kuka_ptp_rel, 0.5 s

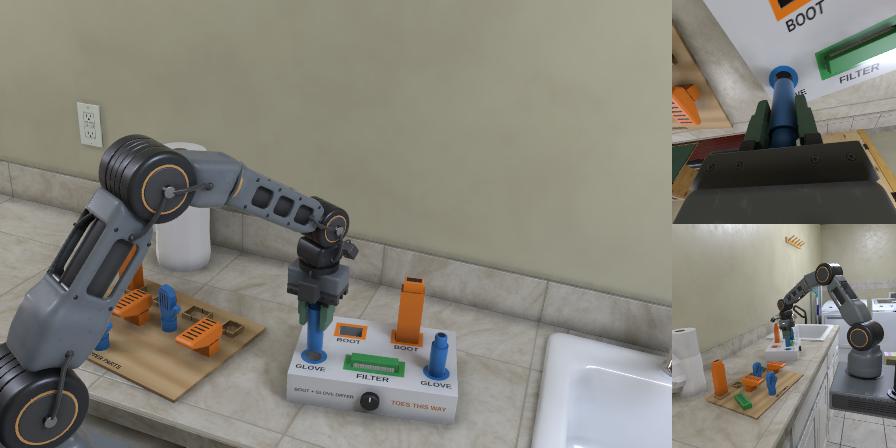R joints 27 29 93 0 59 -25, 494 -221 150, 0 0 -100, -3 -100 0, 28. Torso joints 574. Base. Camera -450 -578 809, 85 30 -42, 36 -93 6

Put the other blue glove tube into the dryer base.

PTP_REL {A1 0.03, A2 0.53, A3 0.15, A4 0.00, A5 -0.67, A6 -0.02}
GRIP(17.2)
